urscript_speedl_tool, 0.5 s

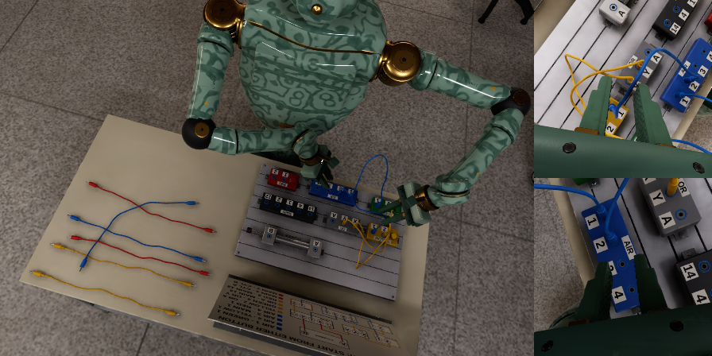R 295 1149 531, 53 81 -24, -42 0 -91, 23. L 433 1056 384, -54 84 -8, -13 1 99, 23. Base. Camera 2083, 8 90 42, 100 -9 0

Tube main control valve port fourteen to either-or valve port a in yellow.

speedl(in_tool([-0.124, 0.066, -0.230, 0.02, -0.52, -0.04]), a=5) # right
rq_move(201) # right
speedl(in_tool([0.209, -0.008, 0.091, 0.00, 0.03, -0.02]), a=5) # left
rq_move(201) # left
set_base([0.000, 0.000, 0.000])
